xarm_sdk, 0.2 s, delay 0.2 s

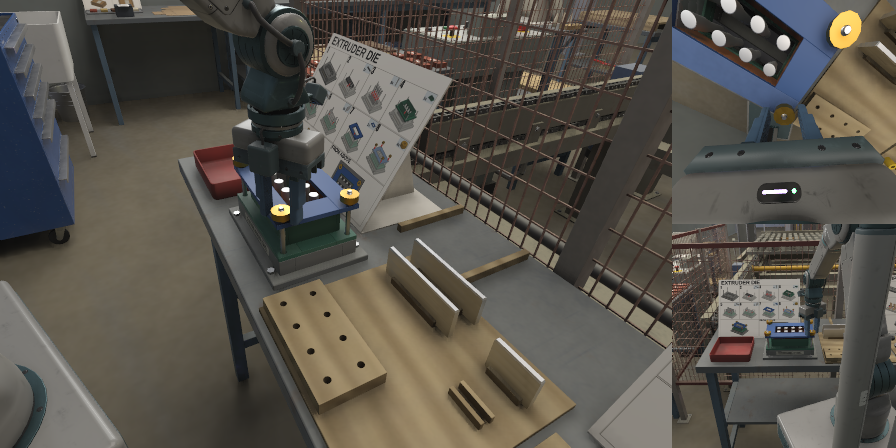R 463 -45 116, 0 1 -100, 26 -97 -1, 39. Base. Camera 143 -404 427, 64 51 -57, 64 -76 3
arm.set_servo_cartesian([463.2, -45.0, 115.9, -179.5, 0.0, 15.0])
arm.set_gripper_position(300)
base.move(0.0, 0.0, 0.0)

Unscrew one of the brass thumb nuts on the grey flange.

arm.set_servo_cartesian([463.0, -45.3, 116.4, -179.5, 0.0, 45.8])
arm.set_gripper_position(138)
base.move(0.1, 0.0, 0.0)
